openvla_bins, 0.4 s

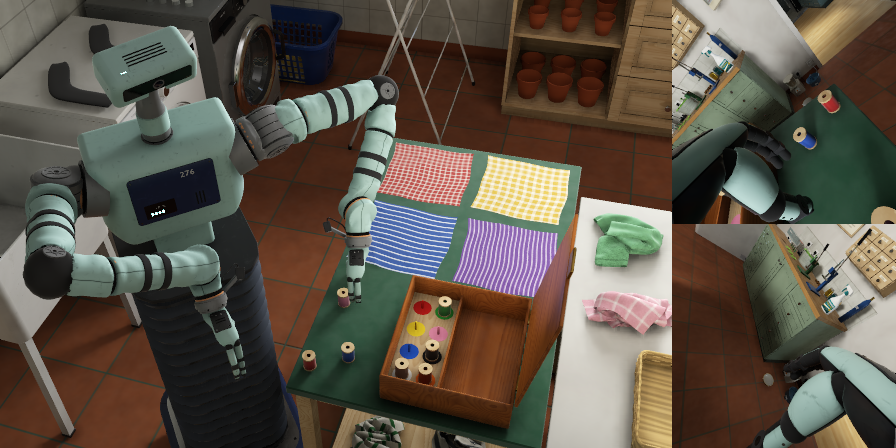R -210 269 1580, 5 72 70, 39 63 -67, 81, tips 13 -10 103, 18 89 104, 3 90 105. L 46 161 1885, 6 72 69, 2 -69 72, 44, tips 12 -11 105, 18 -67 105, 3 -68 105. Base. Camera 1550, -5 -72 -69

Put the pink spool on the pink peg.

128 128 128 128 128 128 255 128 128 128 128 128 128 128 128 128 109 107 157 128 130 131 139 128 128 128 128 128 128 128 128 128 128 128 128
